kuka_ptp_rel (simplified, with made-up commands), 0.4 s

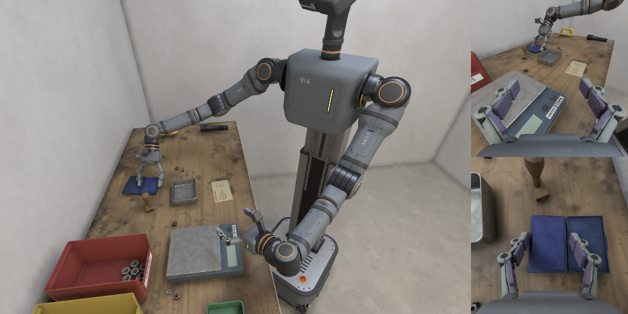R joints 14 50 56 87 -64 -77, 543 -522 22, 53 36 -76, 61 -79 5, 75. L joints 33 -5 55 74 -96 86, 539 -50 121, -17 -96 -20, -98 17 0, 106. Torso joints 825. Camera 935 306 766, -62 -52 -59, -63 78 -3

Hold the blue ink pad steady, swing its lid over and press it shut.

R: PTP_REL {A1 -0.53, A2 0.51, A3 0.93, A4 0.36, A5 0.04, A6 0.65}
R: GRIP(62.0)
L: PTP_REL {A1 -0.04, A2 0.02, A3 0.06, A4 0.03, A5 -0.02, A6 0.01}
